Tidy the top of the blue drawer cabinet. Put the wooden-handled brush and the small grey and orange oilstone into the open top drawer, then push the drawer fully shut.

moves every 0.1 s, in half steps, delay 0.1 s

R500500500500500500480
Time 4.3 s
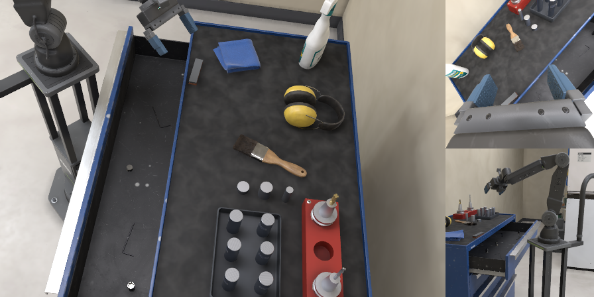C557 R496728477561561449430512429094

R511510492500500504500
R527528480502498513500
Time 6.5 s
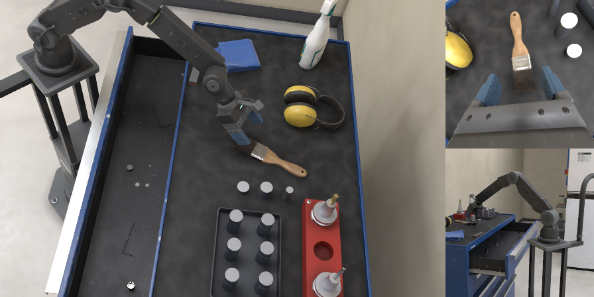C557 R549775442560574470455500411074

R527532485
R534544480
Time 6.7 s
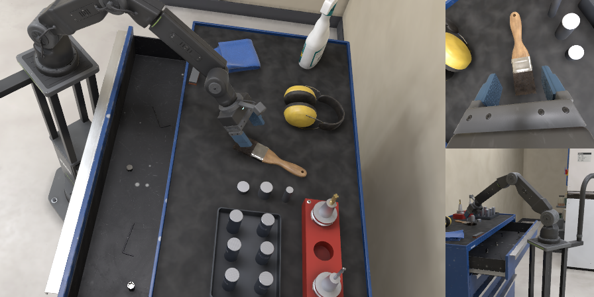C557 R552779441560574470455500411074

R538546477
R534542480
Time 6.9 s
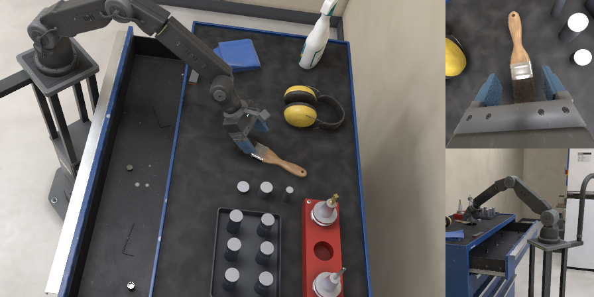C557 R556784438559574470455500411074

R529534484500500500500
R523526487
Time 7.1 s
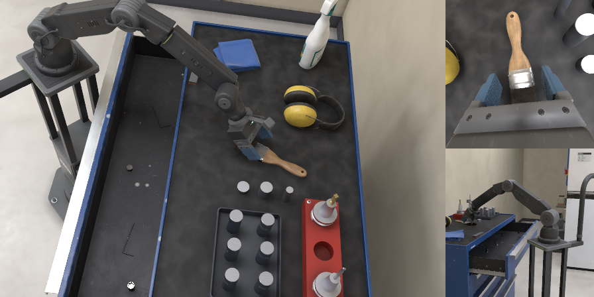C557 R559787436559575470455500411074

R516520491
R509512496
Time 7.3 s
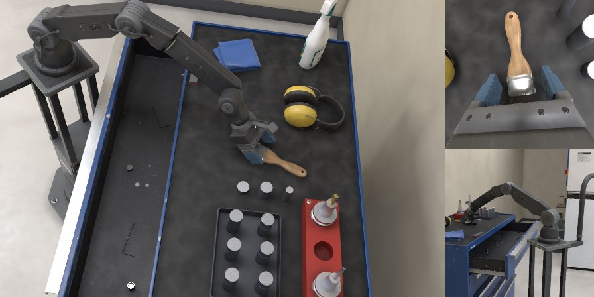C557 R561790435559575470455500411074

hold
hold
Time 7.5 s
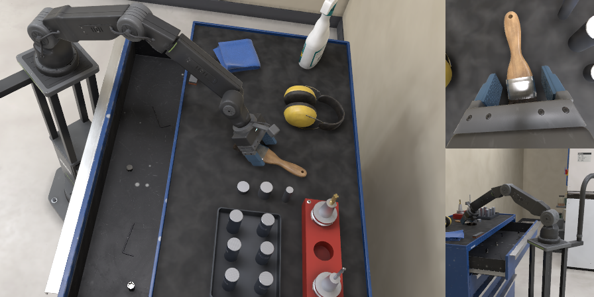C557 R561790435559575470455500411074

hold
R500500500500500500460
R500500500500500500460
R500500500500500500460
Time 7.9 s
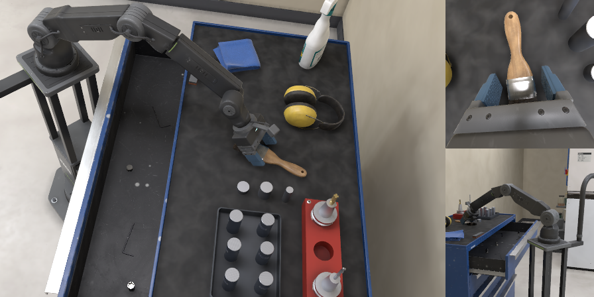C557 R561790435559574470455500411072

R500500500500500500460
R500500500500500500460
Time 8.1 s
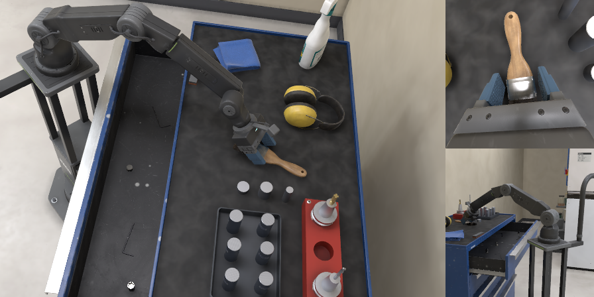C557 R561790435559574470455500411054

R500500500500500500460
R500500500500500500490
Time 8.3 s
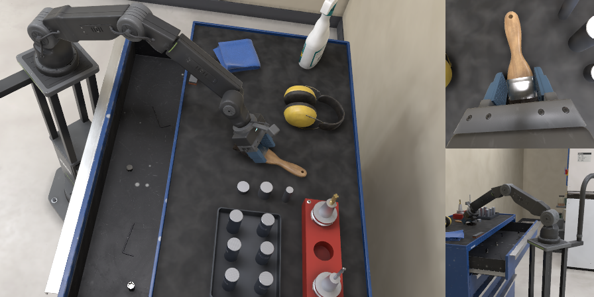C557 R561790435559575470455500411050

R500500500500500500490
R499492502500500500490
R495476502
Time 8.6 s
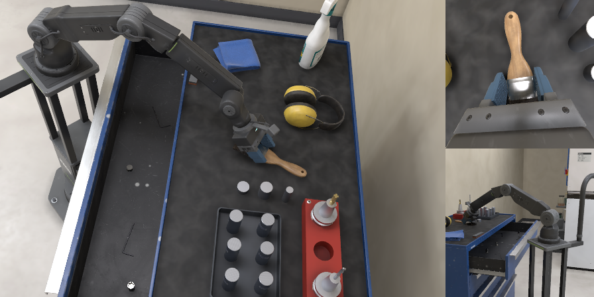C557 R561790435559575470455500411050

R491458504
R487442507
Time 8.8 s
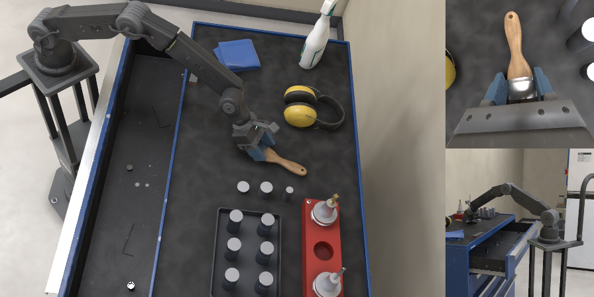C557 R560786436559575470455500411050

R489442508
R490452506
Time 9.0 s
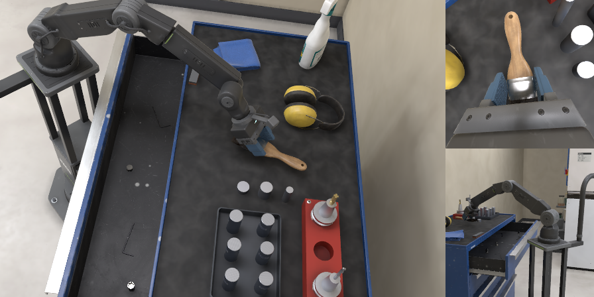C557 R559779437559574470455500411050

R494470503
R497486501
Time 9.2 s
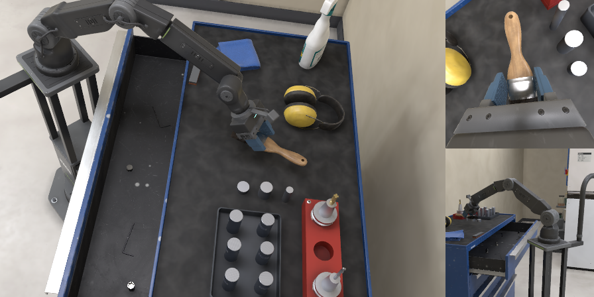C557 R558776437559574470455500411050

hold
hold
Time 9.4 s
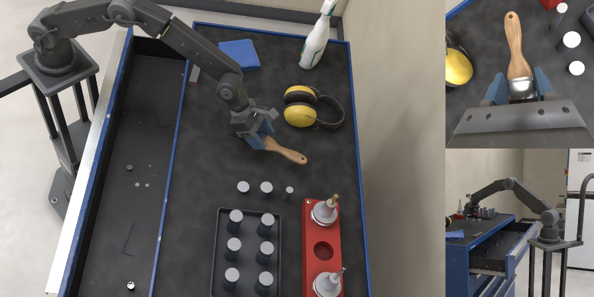C557 R558775437559575470455500411050

hold
R483474493501508498500
R466444488502516496500
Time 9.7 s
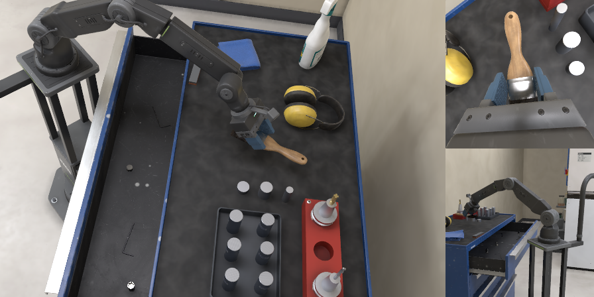C557 R558775437559575470454500411050

R449422481503522495500
R436418476503528495500
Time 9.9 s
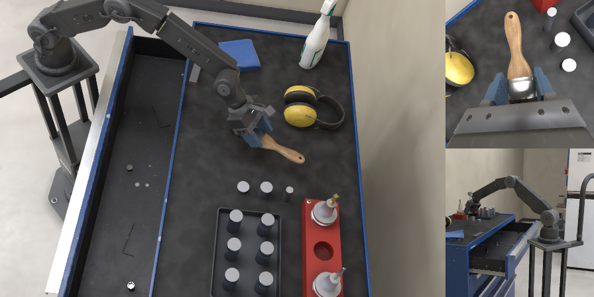C557 R553768435558574466448502415050

R420426472505532496500
R407444470505536498500
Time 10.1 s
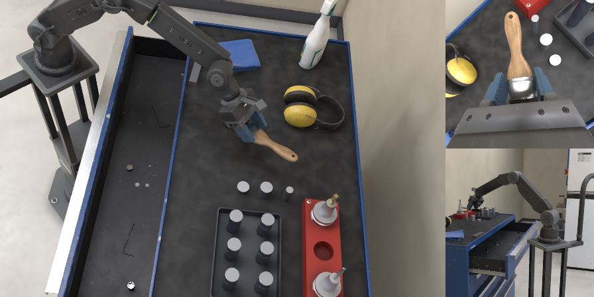C557 R546759432556573461439504421050

R398466465504536500500
R390482463505536503500
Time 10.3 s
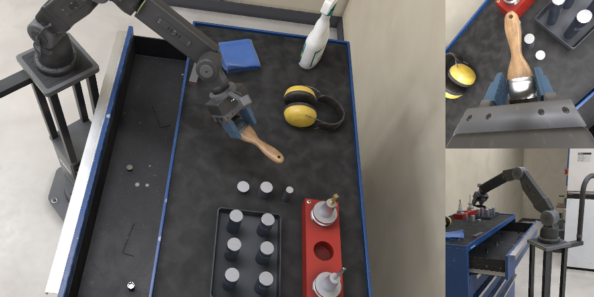C557 R535754429551574455429506430050

R388494463505538503500
R388498463504540502500
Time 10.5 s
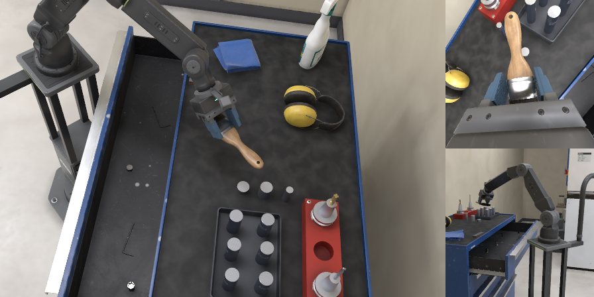C557 R523752425544575450420507440050

R389498462502538501500
R389496462500538500500
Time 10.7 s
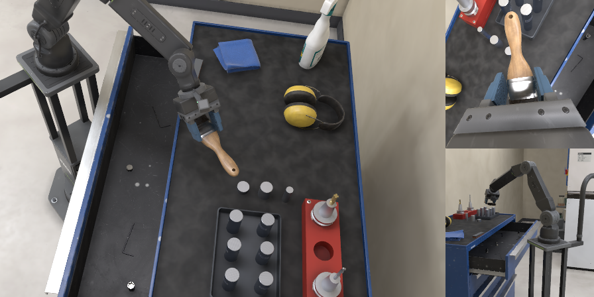C557 R514752422538576446414507449050

R390498463500540500500
R391498465499540497500
